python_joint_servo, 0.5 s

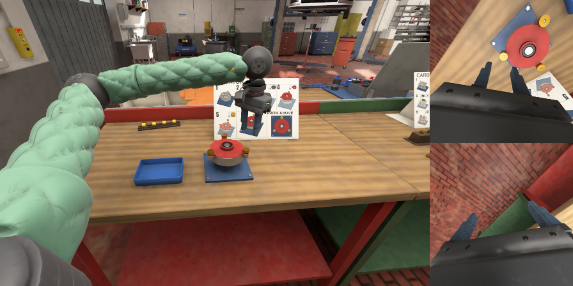R joints 114 78 -99 107 -81 102 -151, 660 -559 224, 0 0 -100, 0 100 0, 110. L joints 98 54 -85 115 -81 98 -138, 690 236 194, 0 0 -100, 34 94 0, 42. Torso joints 620. Head 31 32. Camera 138 45 501, 72 43 -54, 51 -86 0
right.servo_j([1.995, 1.361, -1.734, 1.862, -1.416, 1.781, -2.632])
right.gripper.move(0.110)
left.servo_j([1.717, 0.935, -1.478, 2.001, -1.406, 1.718, -2.409])
left.gripper.move(0.042)
torso.move(0.620)
head.move(0.536, 0.560)

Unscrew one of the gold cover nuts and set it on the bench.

left.servo_j([1.709, 0.945, -1.479, 2.000, -1.414, 1.716, -2.431])
head.move(0.535, 0.560)
